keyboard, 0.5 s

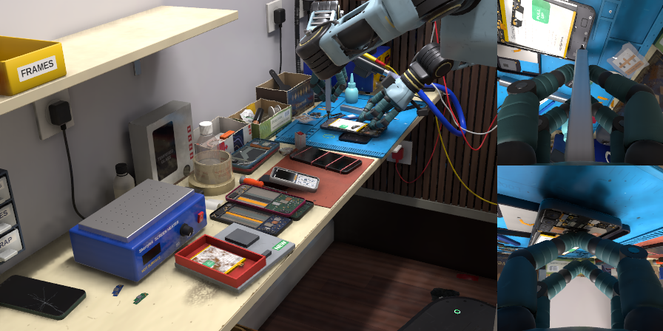R 273 605 1542, -71 70 5, -7 0 -100, 0, tips 17 -8 128, 19 1 126, -19 6 130, -19 -5 129. L 188 558 1639, 7 99 15, -95 2 31, 7, tips 18 13 130, 19 -10 131, -19 -2 129, -19 7 131. Base. Camera 645, -2 42 91, 100 5 0

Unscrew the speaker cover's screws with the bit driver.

L> d10 s20 e63 x7
